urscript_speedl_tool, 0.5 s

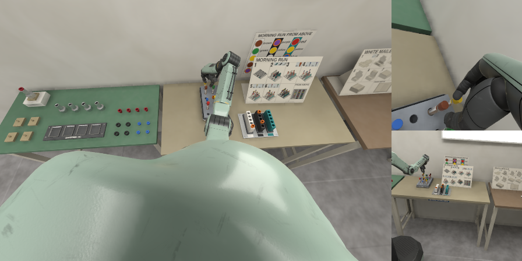R 81 704 683, 5 100 5, -70 0 71, 14, tips 19 33 149, 20 80 150, 8 52 89, -13 49 80. Base. Camera 853, 0 90 43, 100 0 0

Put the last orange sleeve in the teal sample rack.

speedl(in_tool([-0.004, -0.051, 0.007, -0.09, -0.33, -0.59]), a=5)
rq_move(224)
set_thumb([0.000, 0.000, 0.000])
set_index([0.000, 0.000, 0.000])
set_middle([0.000, 0.000, 0.000])
set_ring([0.000, 0.000, 0.000])
set_base([0.000, 0.000, 0.000])
